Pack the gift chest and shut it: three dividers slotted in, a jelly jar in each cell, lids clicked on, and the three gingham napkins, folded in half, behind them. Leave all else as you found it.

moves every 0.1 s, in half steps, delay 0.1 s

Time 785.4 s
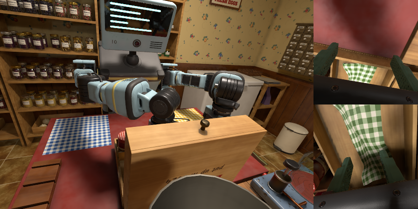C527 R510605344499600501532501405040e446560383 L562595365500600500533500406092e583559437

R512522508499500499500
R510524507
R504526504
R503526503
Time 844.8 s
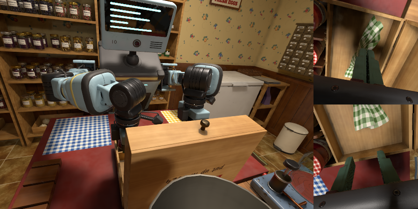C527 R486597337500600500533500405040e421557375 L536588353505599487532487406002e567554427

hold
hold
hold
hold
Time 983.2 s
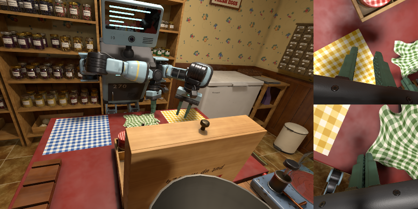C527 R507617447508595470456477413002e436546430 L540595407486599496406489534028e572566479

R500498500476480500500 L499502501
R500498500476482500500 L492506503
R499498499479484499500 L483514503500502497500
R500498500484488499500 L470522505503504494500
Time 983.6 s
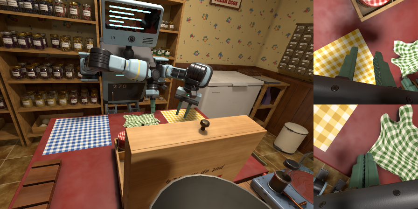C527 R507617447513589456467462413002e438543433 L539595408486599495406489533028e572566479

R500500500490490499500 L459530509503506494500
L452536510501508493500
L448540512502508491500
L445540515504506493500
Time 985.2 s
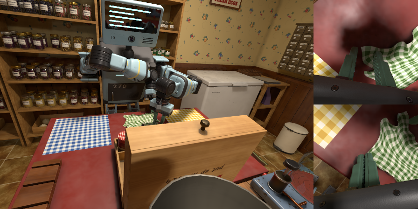C527 R507616447517585450473456414002e439542434 L514617415496600502412495548028e564575473

hold
hold
hold
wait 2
L500504500
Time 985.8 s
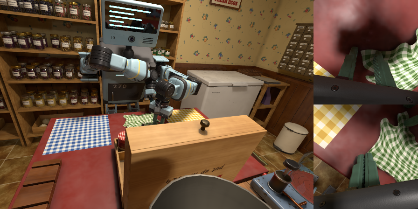C527 R507616447517585450473456414002e439542434 L513619415496600502414495551028e564577473

L500506500
L500508500
L500508500
L499512501
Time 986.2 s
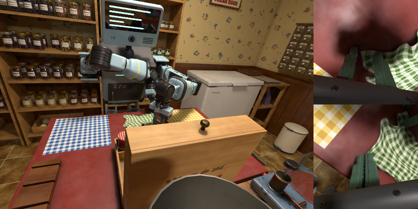C527 R507616447517585450473456414002e439542434 L513620415496600502414496551028e564577473

hold
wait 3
L500510500
L500508500501500501471
hold
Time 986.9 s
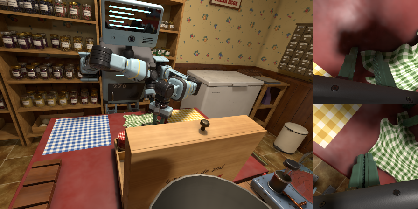C527 R507616447517585450473456414002e439542434 L513620415497600502414497551028e564577473

hold
hold
hold
hold
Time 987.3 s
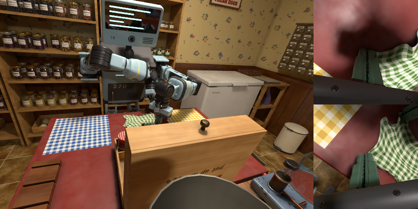C527 R507616447517585450473456414002e439542434 L513620415497600502414496551001e564577473

L500510500
hold
hold
L500508500
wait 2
L500496500500500497500
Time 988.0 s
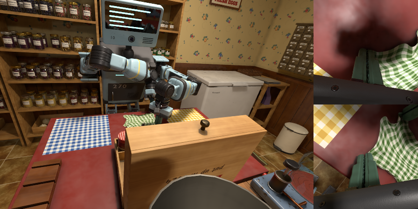C527 R507616447517585450473456414002e439542434 L513620415496600502414496551001e564577473

L501492501
L500488503498500496500
L499484501498500496500
L500490500497500497500
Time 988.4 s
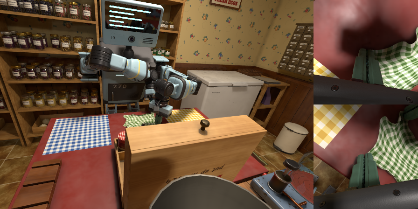C527 R507616447517585450473456414002e439542434 L513618415499600501414499551001e564576472

L500496500
L500500500500500500500
hold
R500498500 L500498500
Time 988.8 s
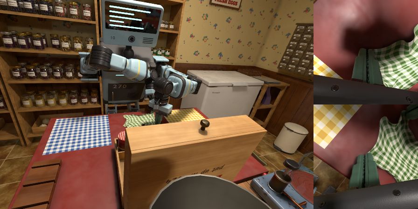C527 R507616447517585450473456414002e439542434 L513617415500600500414500551001e564575472

R494488500501502499500 L499488499501498501500
R489472498503506497500 L499476499504498501500
R480454495504512496500 L494458497507498501500e487462491
R471438493505514494500 L493444496507496501500e486446492
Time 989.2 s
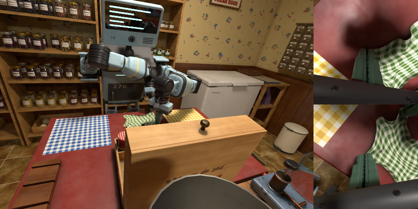C527 R505612447517586451470457415002e437540433 L513613415499600503414498551001e563574472

R466428490508514494500 L490430496509494502500e478446488
R463426490510508495500e440468488 L487426496512494505500e474442490
R458432486507492501500e463478496 L480424492512492505500e466444487
R455440483506478505500e429480483 L476424491510490507500e463452484
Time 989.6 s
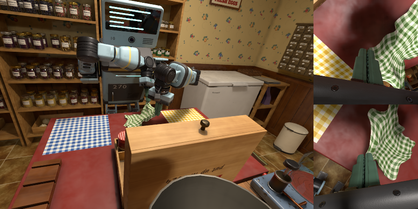C527 R496594444517588455464463414002e422532430 L510595413496599511411491545001e557558469

R451450482509470508500e421490482 L470432491510488510500e459454489
R453450481507466510500e424496485 L470430491510488510500e457452490
R454448482506464511500 L476430494506484508500
R455452483505466510500 L489442498503480508500
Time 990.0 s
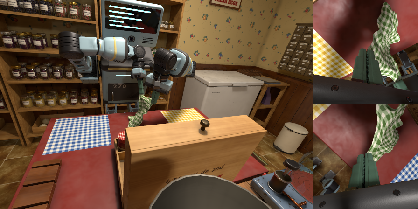C527 R485583440521591465490467406002e405531426 L504580412488598517408482535001e548549467

R465456482503466511500 L499446501502476510500
R475462480503466511500 L507450504500472508500
R481464480502466510500 L512456505499470507500
R482466481502464510500 L512460505497472506500
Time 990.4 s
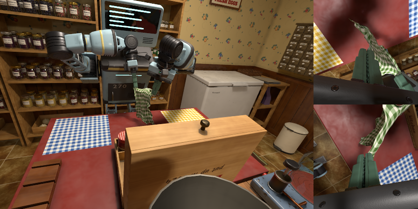C527 R480575437522593472513469406002e397532425 L504570412479597514404477518001e548546468

R484468482502464510500 L512464505496472504500
R485470481502466510500 L510470504494470503500
R486468476499466510500 L510470504494470503500
R489468474498464509500e489500500 L510472504496470502500
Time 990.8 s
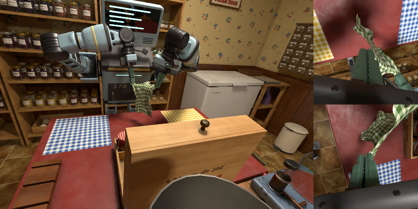C527 R476568432522595479540472413002e393534424 L507562413474597505403474497001e553542472

R492468471497464506500e489500500 L509474505496470502500
R493470469497466506500 L509474505494470503500
R494470468495466506500 L507474504494472503500
R497470468493464505500 L510476504496472502500e515480522
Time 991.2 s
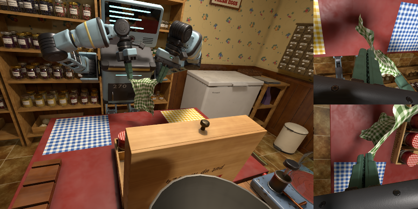C527 R474560425522596483566472430002e391534424 L509555414473596494408472474001e558539477

R500470465493464505500 L507478504494470500500
R501470463492464503500 L507478504494470500500
R504468460492464500500 L506480503494470500500
R505470459492466500500 L504482501493470499500
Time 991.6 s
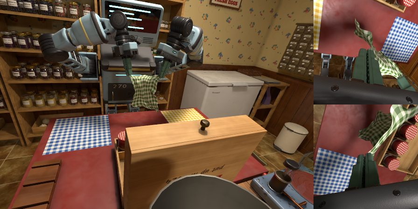C527 R474553416525596484583471453002e392535423 L510551415475595483416470455001e561535482

R508474459492466500500 L504484501493472499500e508492512
R511476459490466499500 L504484501493472499500e506494511
R511480461490468499500 L503486500493472499500
R510484466491472498500 L501488501496476499500
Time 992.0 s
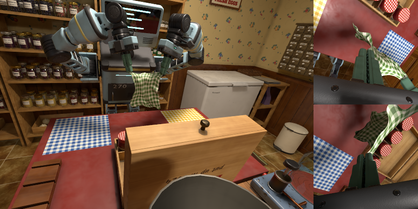C527 R476548408528595485591468474002e394535423 L511548415480594474426468441001e562533484

R507488474493478499500 L503492500496482499500
R505492483496486499500 L503494500497490500500
L501496501500494500500
L500498500500498500500
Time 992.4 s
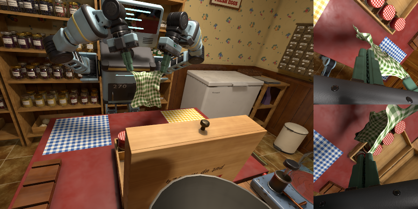C527 R477546403531594485594467489002e397535423 L512546415484594469433467434001e563531486

R500500500
hold
hold
hold
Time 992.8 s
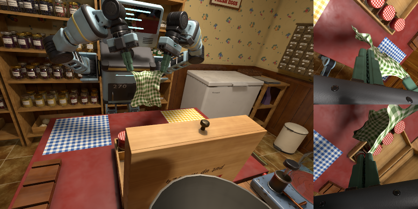C527 R477546403532594485594467489002e397536423 L512546415484594469433467433001e563531486

hold
hold
hold
R500500500500498500500
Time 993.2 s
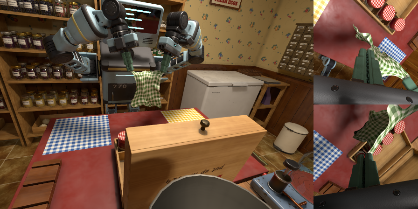C527 R477546403532594485594467489002e397535423 L512546415484594469433467433001e563531486

hold
hold
B503500500
B514500500
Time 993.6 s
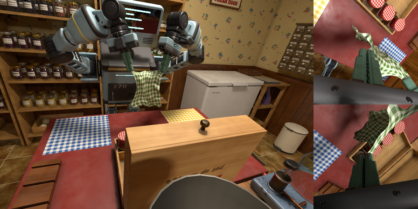C527 R477546403532594485594467490002e397536423 L512546415484594469433467433001e563531485

B529500500
B543501500
B552501499
B555501499
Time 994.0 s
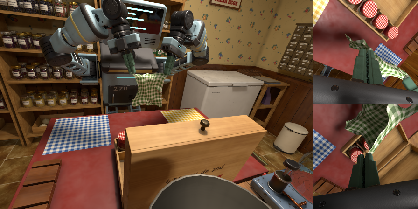C527 R482546390532594485594467490002e401536413 L516546402484594469433467433001e566531475

B551501500
B543501500
B531501500
R499498504 B515500500
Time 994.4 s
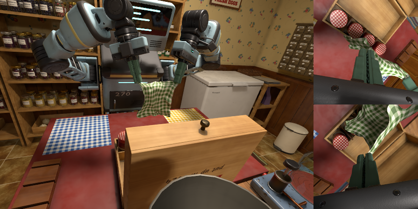C527 R490546369532594486594467489002e408536391 L524546381484594470433467433001e574531454

hold
hold
hold
hold
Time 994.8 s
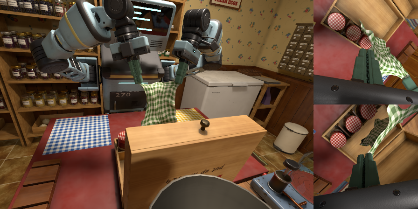C527 R490545369532594485594467490002e410536388 L524545381484594469433467434001e575531450

hold
hold
hold
L499500501
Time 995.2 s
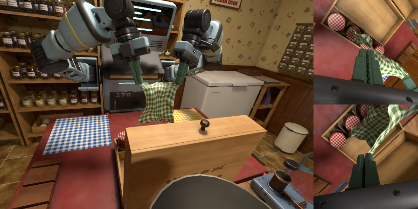C527 R490546368532594485594467489002e409536388 L524546380484594469433467433001e575531450

hold
hold
hold
hold
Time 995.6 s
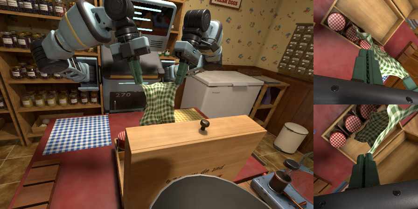C527 R490546368532594485594467489002e409536388 L524546380484594469433467433001e575531450

hold
hold
hold
hold
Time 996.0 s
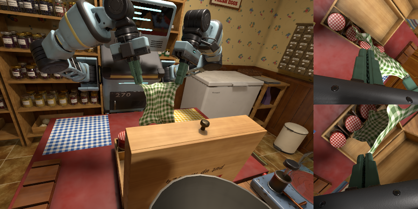C527 R490546368532594485594467489002e409536388 L524546380484594469433467433001e575531450

hold
R501504493 L501504493
R504510484 L504510484
R506516473503500500500 L507516474501500501500
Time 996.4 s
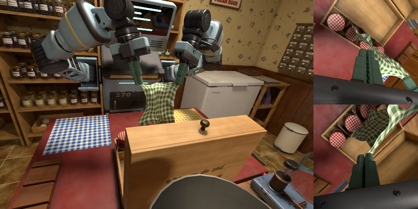C527 R490547366532594485594467489002e410536388 L524547378484594469433467433001e575532450

R509522464504500501500 L510522466503500500500
R511526461 L510528460504500501500
R513532460503498500500 L510534460
R509538464504498501500 L510540468503500500500
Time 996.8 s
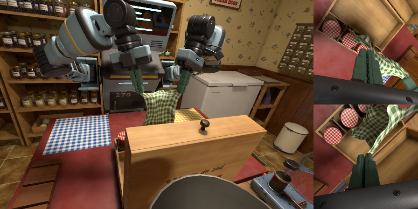C527 R492552359531594488594468489002e412538387 L526552371483594472433468433001e573534446

R505546474506500503500 L506546479504502501500
R505550486504500501500 L502550486506502503500
R504554490504498501500 L504554490
R504564490506498503500 L504564490506500503500
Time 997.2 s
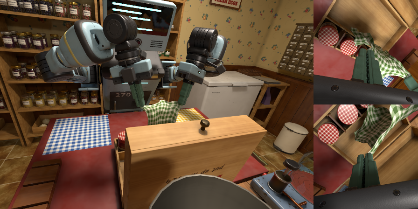C527 R493560355530595491594469489002e414543385 L527560367482595474433469433001e573539443

R505568483506500503500 L505568486507500504500
R508560477 L508558477
R506548479501498499500 L509548478
R509542476499500499500 L509542476499500499500
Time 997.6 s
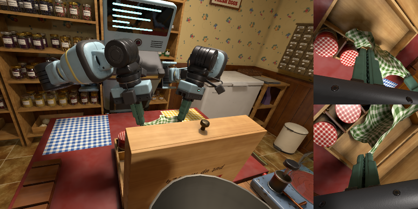C527 R494575351529596495595471489002e414551382 L529574363480595478433470432001e575546441

R513542466 L511542467497500497500e494514492
R515540457494502497500 L514540458494498497500
R515536457491502498500 L517534455491498498500
R515530460490502496500 L515530460491498498500
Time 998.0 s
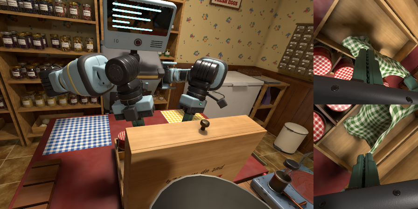C527 R498585342530595491594469489002e417557381 L532584354482595474433469433001e573551437

R514524464491502498500 L513526466491496498500
R509520473494502497500 L509520473493498496500
R506514481494502497500 L506514481
L504506490497498500500
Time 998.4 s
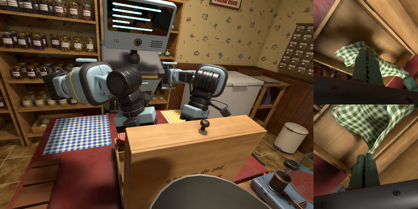C527 R500589336531594486594467489002e419558381 L534589349484594470433467433001e571553436

R500500497
R500500500
hold
hold
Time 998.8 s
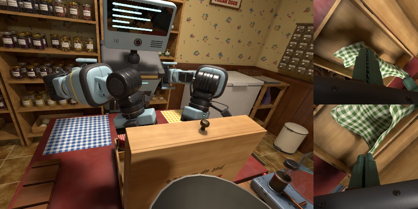C527 R500589335532594485594466489002e419559381 L534589348484594469434466433001e571554436

hold
hold
L499498501
hold
hold
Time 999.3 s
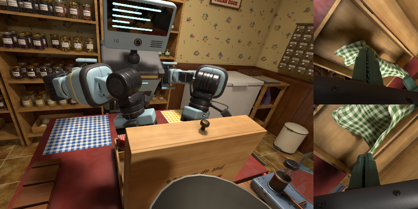C527 R500589335532594485594466489002e419559381 L534589348484594469434466433001e571554436

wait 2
R500506500 L500508500
R501512499 L501514499
R503522500501500501500 L501522499
R503530500 L503530500
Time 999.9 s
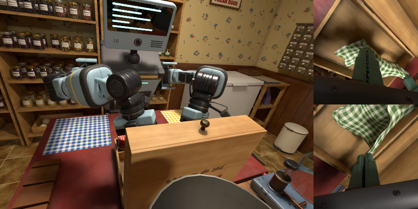C527 R500591335532594485594467489002e419560381 L534590348484594469434467433001e571555436

R502536504503498500500 L503536503503502500500
R499536507504498501500 L499538507506502500500
R495536514509498502500 L493538513507502501500
R492534520510498504500 L494536519510502504500
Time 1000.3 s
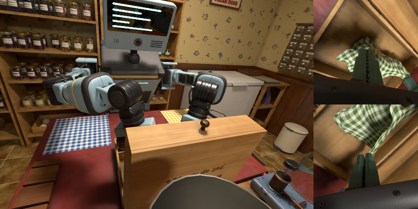C527 R500598336531594488594468489002e419564380 L534598349484594471433468433001e573558436

R491532524512496505500 L493532526512504505500
R491528527513496504500 L490528529513504504500
R490522529513496504500 L490524529513504504500
R490518526512496505500 L491520527512504505500
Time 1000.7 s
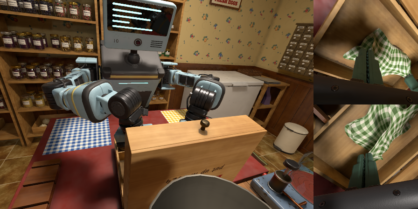C527 R499605341528596497595471489002e417567380 L533605354481596479432471432001e574562436

R492514520509498502500 L494512521510502504500
R496510513506498503500 L496508513507500501500
R497504506 L497506506
hold
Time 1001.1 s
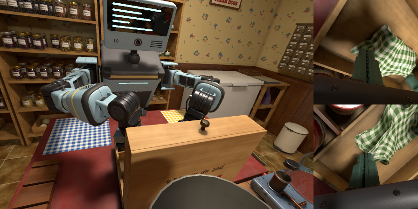C527 R497608346526597504596475489002e416569379 L531608359478597487432475431001e575564436

L500500500
hold
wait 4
R499502504503500500500 L500502503503502503500
R499506507507498501500 L500504506506502503500
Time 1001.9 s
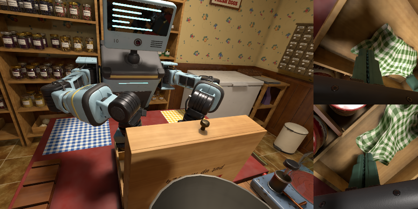C527 R497608346526597504596475489002e416569379 L531608359478597487432475431001e575564436

R499510510511496502500 L499508510510504504500
R499512513513496504500 L499512513514504505500
R498516514516496506500 L501516514516504506500
R498518514519496506500 L502516515517506508500
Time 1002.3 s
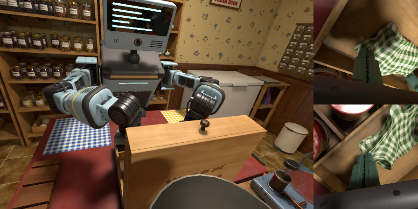C527 R496610348524596512597477489002e418570380 L531610361475597494431478431001e574565435

R498520514517496505500 L502518515519506506500
R498518511514496505500 L499518513516504504500
R499514510510496504500 L499514510511502502500
R500510506507498504500 L502510507509502502500
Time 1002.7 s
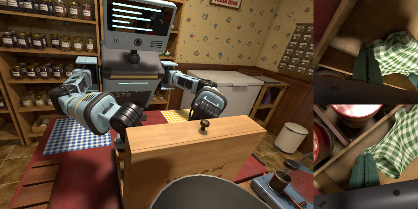C527 R496614351519595525598483490002e423573380 L531614364470595508429483432001e571568433

R499506501 L500506506
hold
hold
hold
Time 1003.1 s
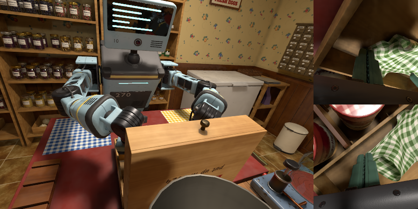C527 R496616352517594528598485490002e424573380 L531615365469594512429485432001e571569433

hold
hold
R500500500500500500514 L500500500500500500514
hold
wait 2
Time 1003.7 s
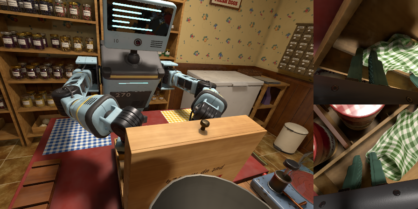C527 R496616352517594528598485490016e424573380 L531615365469594512429485432015e571569433

hold
hold
hold
hold
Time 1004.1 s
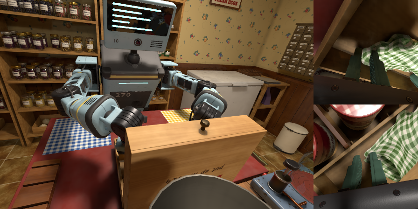C527 R496616352517594528598485490016e424573380 L531615365469594512429485432015e571569433

R500498500 L501498499499500501500
R500488497498500496500 L503488497496500502500
R498476493495500493500 L507476495492498500500
R495470490493502493500 L508470494489496500500
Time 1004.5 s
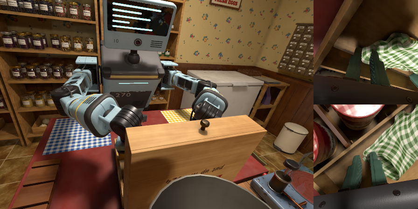C527 R496614351519594527598483490016e424573380 L532614365469594509429483432015e571569433

R494472492493502493500 L508472497490496502500
R497484494 L504482498
hold
hold
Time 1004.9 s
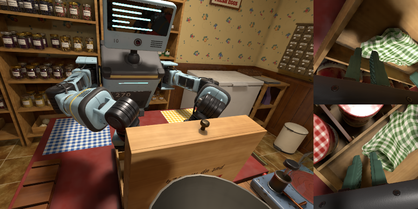C527 R495609350523595523597479490016e420571380 L533609364468595503430479431015e574566435

hold
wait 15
R501498499500506500540 L500498497500496500540e502492504
R503496497503512500540e497492500 L500498494501490501540
R505494494504518498535 L500496492503482503537
